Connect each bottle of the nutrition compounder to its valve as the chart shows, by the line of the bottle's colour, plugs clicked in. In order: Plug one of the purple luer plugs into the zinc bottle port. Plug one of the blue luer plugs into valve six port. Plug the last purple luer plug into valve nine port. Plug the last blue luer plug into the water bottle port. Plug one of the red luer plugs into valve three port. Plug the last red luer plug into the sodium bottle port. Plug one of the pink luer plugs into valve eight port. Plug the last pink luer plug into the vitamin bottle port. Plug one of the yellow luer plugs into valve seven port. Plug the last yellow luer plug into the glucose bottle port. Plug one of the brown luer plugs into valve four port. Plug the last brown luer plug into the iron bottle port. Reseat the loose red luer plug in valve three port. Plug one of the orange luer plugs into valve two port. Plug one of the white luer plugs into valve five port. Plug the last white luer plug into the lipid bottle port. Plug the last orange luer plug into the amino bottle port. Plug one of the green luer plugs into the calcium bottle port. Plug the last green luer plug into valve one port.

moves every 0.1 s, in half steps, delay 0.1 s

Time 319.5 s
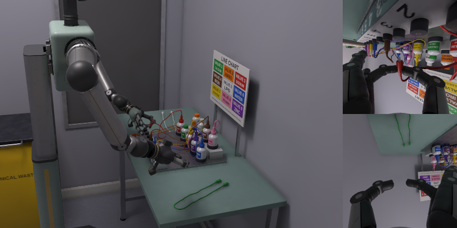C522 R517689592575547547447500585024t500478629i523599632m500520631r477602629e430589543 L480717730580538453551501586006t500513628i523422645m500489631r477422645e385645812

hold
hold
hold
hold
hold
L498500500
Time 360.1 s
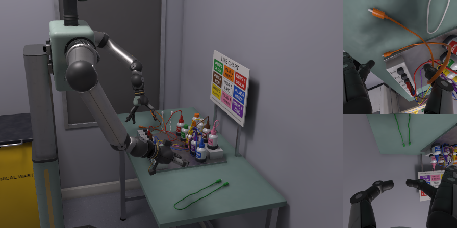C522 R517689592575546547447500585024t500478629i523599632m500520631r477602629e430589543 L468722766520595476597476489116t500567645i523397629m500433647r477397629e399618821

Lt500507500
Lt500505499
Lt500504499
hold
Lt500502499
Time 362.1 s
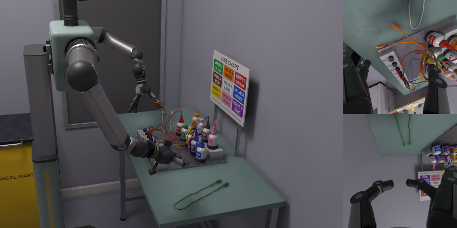C522 R517689592575546547447500585024t500478629i523599632m500520631r477602629e430589543 L473700767526593476595471491126t500575646i523397629m500426647r477397629e396610824

L501454506t500500499
L498468502
Lt500501500
Lt500501500
L498500502
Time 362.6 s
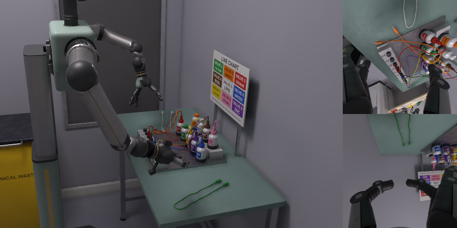C522 R517689592575546547447500585024t500478629i523599632m500520631r477602629e430589543 L474694767527593475595470491126t500575645i523397629m500426647r477397629e394608825

hold
L498500500t500499500m500501500
L505524505505494503500t500495500m500505500
L514554510510486510500t500492500m500508500e554516482
L521570515516476522500t500490500m500510500
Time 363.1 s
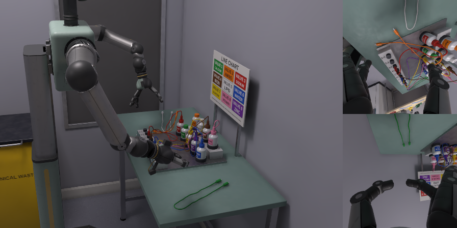C522 R517689592575546547447500585024t500478629i523599632m500520631r477602629e430589543 L475700768524595480596474495123t500571645i523397629m500431647r477397629e400610823

L525572516522466531500t500490500m500510500
L523568514523460537500t500491500m500511500
L520562513521458539500t500492499m500511499
L516558511517460538500t500494499m500511499e608516422
L514558510514462536500t500494500m500510500e603506415
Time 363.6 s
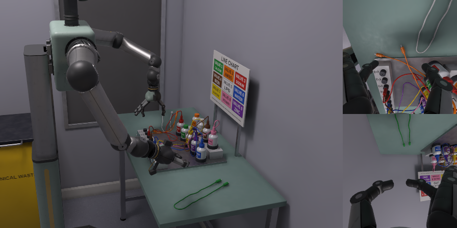C522 R517689592575546547447500585024t500478629i523599632m500520631r477602629e430588543 L481719772494600500596506528094t500559645i523397629m500447646r477397629e429617807

L510552510511470527500t500494500m500511498e578508425
L505550505505480517500t500492500m500511493e552512440
L501534504501490508500t500491500m500512489e532512462
Lt500491499m500511487
Lt500491496m500510490
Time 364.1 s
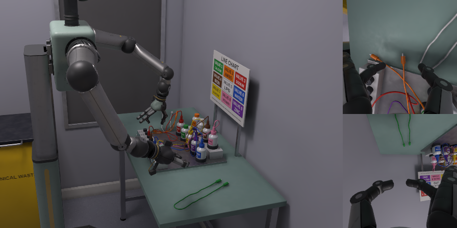C522 R517689592575546547447500585024t500478629i523599632m500520631r477602629e430588543 L483729773479598502588518544069t500550645i523397629m500463638r477397629e441618794

Lt500491493m500510495
Lt500491490m500510498
Lt500491487m500506499
L498500500500500500500t500491489m500506499
Lt500491493
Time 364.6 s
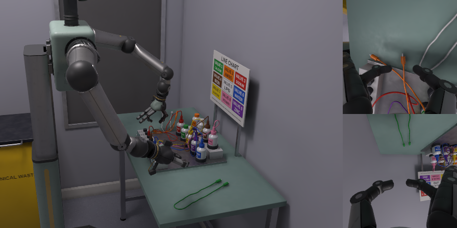C522 R517689592575546547447500585024t500478629i523599632m500520631r477602629e430588543 L483729774479598503588518544041t500536633i523397629m500477631r477397629e441618794

Lt500492497m500503500
L496498503t500493500m500502500
Lt500494501
L498504500500506498500t500498501r500500501
L499520496499518492500t500496499i500502501m500506498r500503503
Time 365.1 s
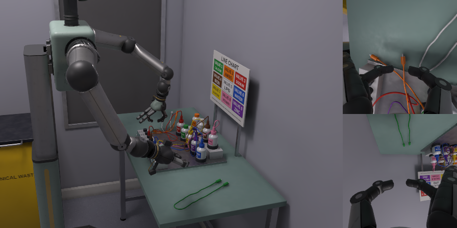C522 R517689592575546547447500585024t500478629i523599632m500520631r477602629e430588543 L482729774479598503588518543027t500525629i523397629m500480630r477397629e441619794

L499532494498530488500t500499500i500500499m500500501r500501501
L497534496497540484500t500499500i500499499m500500501
L498534498497540482500t500498500m500497501r500497497
L498538498495536485500t500497500
L500536498496526489500m500499500
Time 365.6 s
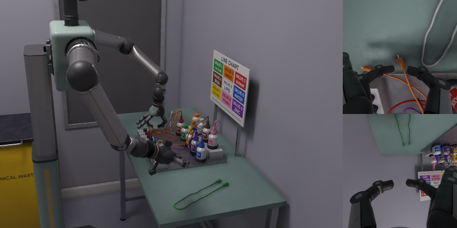C522 R517689592575546547447500585024t500478629i523599632m500520631r477602629e430588543 L483739773494600505599506510025t500523629i523397628m500481631r477400631e437621797

L500534498
L498528500
L498518500500500498500
L498508500
hold
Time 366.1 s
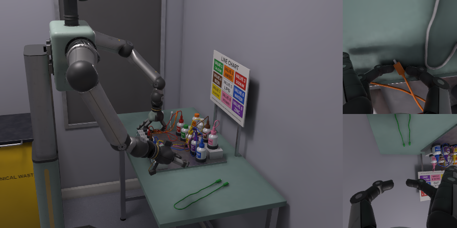C522 R517689592575546547447500585024t500478629i523599632m500520631r477602629e430589543 L484746772497600505600503504023t500521629i523397629m500480631r477400631e437625796

L496500503
hold
hold
L498502500t500498500m500503500r500498498
L498504500t500496500m500505500
Lm500505500
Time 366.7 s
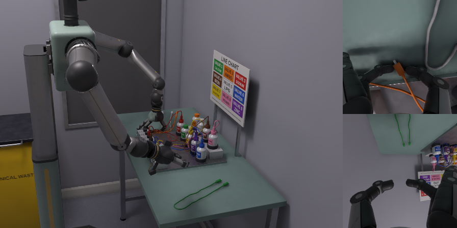C522 R517689592575546547447500585024t500478629i523599632m500520631r477602629e430588543 L484746772497600505600503505022t500521628i523397629m500481631r477400631e437625796

Lt500497501m500505500r500497497
Lt500497501m500505500
Lm500501500
Lt500496498i500503503m500509495r500498498
L494502501t500491494i500506505m500517488r500501501
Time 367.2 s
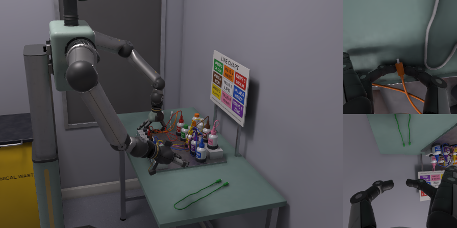C522 R517689592575546547447500585024t500478629i523599632m500520631r477602629e430589543 L484746772497600505600502505013t500517629i523397629m500487631r477401632e437625796

L494494501t500486490i500506505m500524482r500504503
L496482501t500487492i500506505m500520486r500506505
L498464500t500488494i500506505m500515492r500506505
L498456500t500488495i500506505r500507505
L500470500t500503504i500493494m500495506r500491493
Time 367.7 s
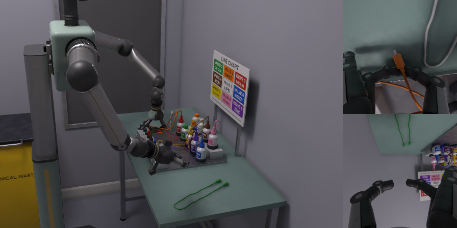C522 R517689592575546547447500585024t500478629i523599632m500520631r477602629e430588543 L483743772497600505600503505000t500511625i523404635m500497624r477406637e436623798

L498490500t500500504m500498505
Lt500497503m500501504
hold
Lt500499500m500499501
Lt500503499m500493500r500497497
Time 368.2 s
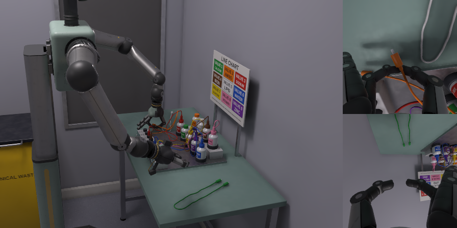C522 R517689592575546547447500585024t500478629i523599632m500520631r477602629e430588543 L484739772497600505600503505000t500510630i523398630m500495631r477400631e436621799

Lt500507499m500490499
Lt500510499m500488499
Lt500509500m500490500r500497497
hold
hold
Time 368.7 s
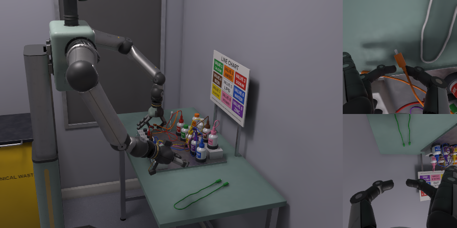C522 R517689592575546547447500585024t500478629i523599632m500520631r477602629e430588543 L484739772497600505600503505016t500518629i523398630m500484630r477400631e436621799

hold
Lt500501500
hold
hold
hold
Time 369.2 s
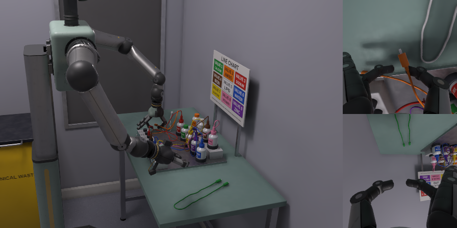C522 R517689592575546547447500585024t500478629i523599632m500520631r477602629e430588543 L484739772497600505600503505022t500521629i523398630m500481631r477400631e436621799

hold
L496486501
L496468501
L498458502
L498460500
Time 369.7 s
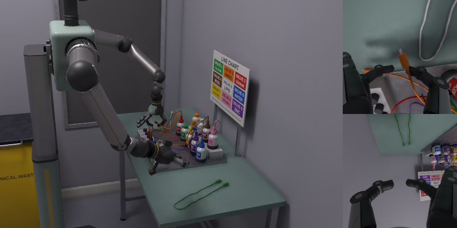C522 R517689592575546547447500585024t500478629i523599632m500520631r477602629e430588543 L484735772497600505600503505023t500521629i523398630m500481631r477400631e435619800

L498472500
hold
hold
hold
hold
